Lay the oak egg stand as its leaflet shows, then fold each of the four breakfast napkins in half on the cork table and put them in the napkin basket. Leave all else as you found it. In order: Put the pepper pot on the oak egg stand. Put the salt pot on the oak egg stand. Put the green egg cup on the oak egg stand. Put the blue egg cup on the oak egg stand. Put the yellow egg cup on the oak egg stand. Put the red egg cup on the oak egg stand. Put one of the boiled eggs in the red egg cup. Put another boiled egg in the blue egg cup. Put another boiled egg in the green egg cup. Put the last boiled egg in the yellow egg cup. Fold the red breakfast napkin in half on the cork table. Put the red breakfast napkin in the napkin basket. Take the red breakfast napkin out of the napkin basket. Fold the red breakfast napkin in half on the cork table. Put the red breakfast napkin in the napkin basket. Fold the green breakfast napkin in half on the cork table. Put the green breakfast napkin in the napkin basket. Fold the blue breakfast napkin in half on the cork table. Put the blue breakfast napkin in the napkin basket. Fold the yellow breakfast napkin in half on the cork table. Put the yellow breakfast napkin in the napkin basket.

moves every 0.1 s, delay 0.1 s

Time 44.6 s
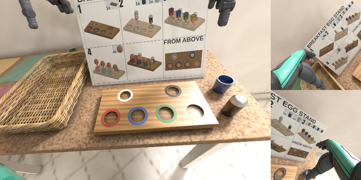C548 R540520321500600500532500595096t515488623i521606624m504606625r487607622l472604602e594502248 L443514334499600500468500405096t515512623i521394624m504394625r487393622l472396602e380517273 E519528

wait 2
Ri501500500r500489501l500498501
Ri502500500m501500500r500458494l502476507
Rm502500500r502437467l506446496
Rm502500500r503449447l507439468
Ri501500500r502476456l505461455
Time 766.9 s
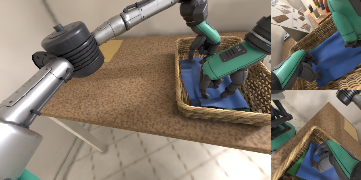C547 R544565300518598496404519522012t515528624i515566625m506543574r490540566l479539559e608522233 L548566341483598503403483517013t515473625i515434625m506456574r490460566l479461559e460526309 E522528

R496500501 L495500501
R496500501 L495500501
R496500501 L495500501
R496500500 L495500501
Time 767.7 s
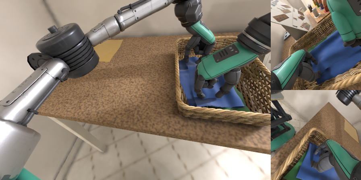C547 R541566300519598496404519522012t515528624i515566625m506543574r490540566l479539559e607522235 L545566342483599503403483517013t515473625i515434625m506456574r490460566l479461559e457527310 E522528

L500497500
L499495500
L499493501
L499491501
L499489501
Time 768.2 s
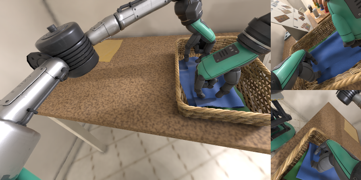C547 R541566300518598496404519522012t515528624i515566625m506543574r490540566l479539559e607522235 L545565342483598503403483517013t515473625i515434625m506456574r490460566l479461559e457526310 E522528

L499488501
L499489501
L499490500
L500492500
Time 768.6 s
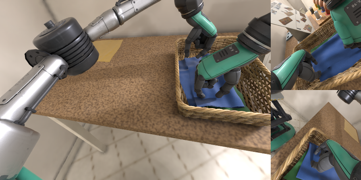C547 R541566300518598496404519522012t515528624i515566625m506543574r490540566l479539559e607522235 L544560343483598503403483517013t515473625i515434625m506456574r490460566l479461559e457524309 E522528

L500495501
hold
L499499500
hold
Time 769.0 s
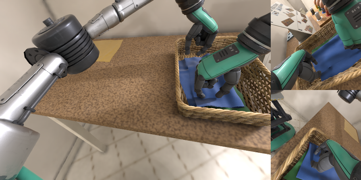C547 R541566300518598496404519522012t515528624i515566625m506543574r490540566l479539559e607522235 L544558343483598503403483517013t515473625i515434625m506456574r490460566l479461559e458523309 E522528

hold
Lt500499500i500499500
Lt515493500i500489501m500501504r500500501
Lt539477492i498460496m498491530r499500517l501502505
Lt549458477i506439484m497448551r496473548l497493528
Lt536445462i511440473m497404532r493421546l488458544
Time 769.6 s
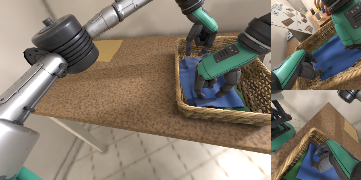C547 R541566300518598496404519522012t515528624i515566625m506543574r490540566l479539559e607522235 L544558343483598503403483517013t532466624i515420626m506457583r490461570l479461560e458523309 E522528

Lt504443456i509466480m500406500r493402516l477425525
Lt491463470i507486489r496423484l483428500
Lt492485487i503494494r500475487l493464490
Lt500502502i499506507m500500499r500496497l499489493
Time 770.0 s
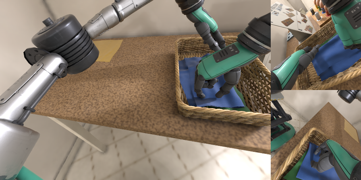C547 R541566300518598496404519522012t515528624i515566625m506543574r490540566l479539559e607522235 L544558343483598503403483517027t564401577i524362602m504356611r483367608l459394599e458523309 E522528

Lt498515510i491536523m499538517r501525514l501505504
Lt487528514i491570528m500586504r504568510l508539511
Lt474539508i495578515m502593469r507591476l517571491
Lt467541495i500557501m503561450r506568451l516565467
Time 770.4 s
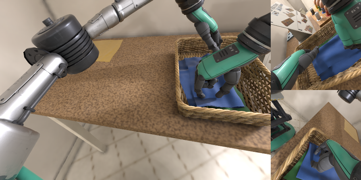C547 R541566300518598496404519522012t515528624i515566625m506543574r490540566l479539559e607522235 L544558343483598503403483517003t557413587i518394624m503395625r484391618l461396600e458523309 E522528

Lt475528492i501528496r504529456l518532457
Lt485515496i500508498
Lt494506497i500503499m500501496r500501493
Lt497503498r500500495l500500497
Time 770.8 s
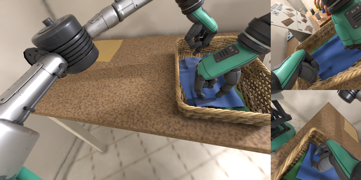C547 R541566300518598496404519522012t515528624i515566625m506543574r490540566l479539559e607522235 L544558343483598503403483517000t526451583i517448626m506456576r490460572l478461565e458523309 E522528

L499501500500500501500i500503499
L498503500500500502500
L497505500501500503500i500499500
L496507501501500503500
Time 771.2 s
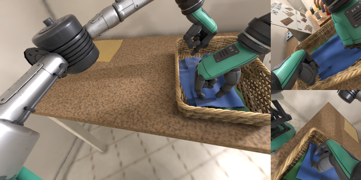C547 R541566300518598496404519522012t515528624i515566625m506543574r490540566l479539559e607522235 L544559343481598503403481517000t522456581i517453624m506457574r490460566l477461560e458523309 E522528

L495508501501500504500
L495510501501500505500
L496511501501500504500i499498501
L496511500500500503500
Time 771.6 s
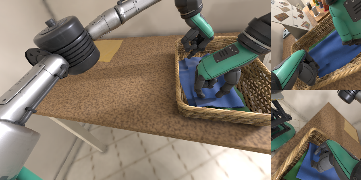C547 R541566300518598496404519522012t515528624i515566625m506543574r490540566l479539559e607522235 L541562344476597504404475516000t521456580i518454624m506457574r490460566l477461560e459524309 E522528

L498509500
L499508500
L500507500
L500505500e499498500
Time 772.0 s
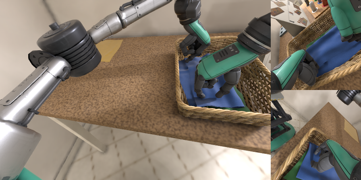C547 R541566300518598496404519522012t515528624i515566625m506543574r490540566l479539559e607522235 L540567344473596504405473516000t521456580i517452625m506457574r490460566l477461560e459526309 E522528

Le499497500
hold
hold
hold
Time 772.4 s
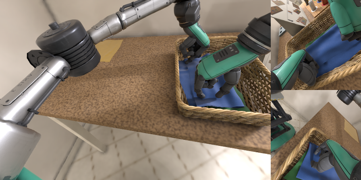C547 R541566300518598496404519522012t515528624i515566625m506543574r490540566l479539559e607522235 L540568344473596504405473516000t521456580i517452624m506457574r490460566l477461560e458525309 E522528

L500501499501500503500
L501503499501500506500
hold
L501501499
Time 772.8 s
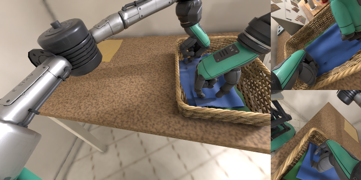C547 R541565300519598496404519522012t515528624i515566625m506543574r490540566l479539559e607522235 L540568344470595505406470516000t521456580i517453624m506457574r490460566l477461560e461525309 E522528

hold
Li500497501
hold
L500501500
L499501500500500501500i499496501
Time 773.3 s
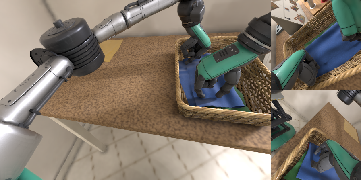C547 R541566300518598496404519522012t515528624i515566625m506543574r490540566l479539559e607522235 L541569344468595505407468516000t521456580i518454624m506457574r490460566l477461560e461525309 E522528

L497501500500500502500
L496501500501500502500
L496501501501500503500i499496501
L495501501500500504500
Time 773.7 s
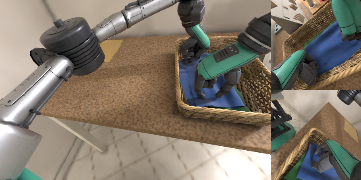C547 R541566300518598496404519522012t515528624i515566625m506543574r490540566l479539559e607522235 L540569344466594506407466516000t521456580i517453624m506457574r490460566l477461560e461524309 E522528

L495501501500500503500
L495501501501500503500
L495501501i500498501
L496501501500500502500i499500500
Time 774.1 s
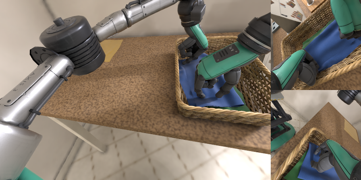C547 R541566300518598496404519522012t515528624i515566625m506543574r490540566l479539559e607522235 L538569344462592506409461515000t521456580i517452624m506457574r490460566l477461560e462524308 E522528

Li500502499
Li501504499
Li501504499
Li501504498
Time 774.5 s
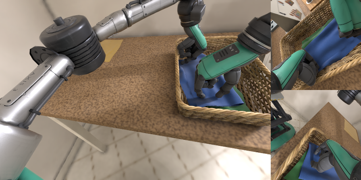C547 R541566300518598496404519522012t515528624i515566625m506543574r490540566l479539559e607522235 L537569345460591506410459515000t521456580i518454623m506457574r490460566l477461560e462524308 E522528

Li500501500
Li499496502
Li499495502
hold
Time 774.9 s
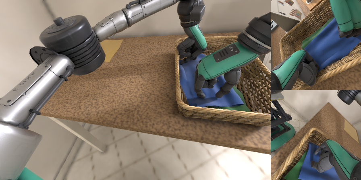C547 R541565300518598496404519522012t515528624i515566625m506543574r490540566l479539559e607522235 L537569345460591506410459515000t521456580i518455623m506457574r490460566l477461560e462524308 E522528

L500500500
R500499500
R500494500 L501495499
R500487500e498492501 L503489499
R499480500e498489500 L504481499
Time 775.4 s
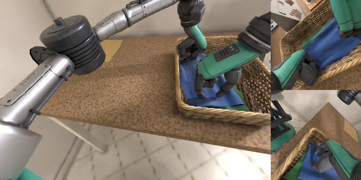C547 R541565300518598496404519522012t515528624i515566625m506543574r490540566l479539559e607521235 L537568345460591506410459515000t521456580i518455624m506457574r490460566l477461560e463523308 E522528

R498474500500500501500e498490500 L504476499i500498501
R495468501501500503500e497489501 L502471500500501496500
R492466503501500504500 L499469501499502491500
R485469507501500505500 L495467503498503490500i499499500
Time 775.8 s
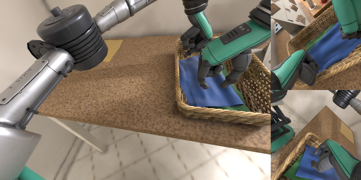C547 R540554301516599497404517522012t515528624i515566625m506543574r490540566l479539559e606517235 L538559345462592507409461516000t521456580i518453624m506457574r490460566l477461560e465519307 E522528

R478475510501500505500 L492467504498503490500
R473486513501500504500 L484473507499502490500
R469496514501500503500 L476481511500502491500e469497505
R466502516500500502500e481497521 L470492514502502492500
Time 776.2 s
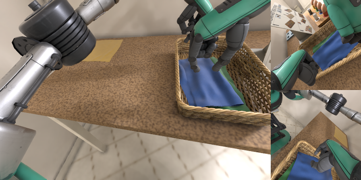C547 R532543305510600498403510522012t515528624i515566625m506543574r490540566l479539559e601514241 L535546347477597506405476520000t521456580i518454624m506457574r490460566l477461560e457517308 E522528

R466504516500500502500e480496520 L469499515503501493500
R466504515501500502500 L468503515503500494500
R467504515501500502500 L468504514503500495500
R467503516501500502500 L468505514503500496500
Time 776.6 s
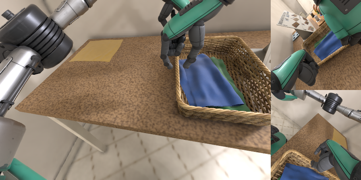C547 R517545312507600498403507522012t515528624i515566625m506543574r490540566l479539559e593512250 L523544353488599510403486521000t521456580i518454624m506457574r490460566l477461560e442518310 E522528

R467504516501500502500e476499517 L469504514503501496500
R467504515501500502500 L469504514503501495500
R467504515501500502500 L468504514503500495500
R466504515501501502500 L468505515503500496500
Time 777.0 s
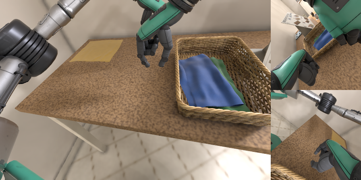C547 R503547319504600499402504522012t515528624i515566625m506543574r490540566l479539559e582513259 L510546360495599515403492522000t521456580i518454624m506457574r490460566l477461560e429523310 E522528

R467504515501501502500 L469504515503501496500
R471503514502500502500e474500511 L472504512502501496500e481504495
R475503511e477499508 L476503510502500497500e484502495
R481502508501500501500e482501506 L483502508502500497500e488502496
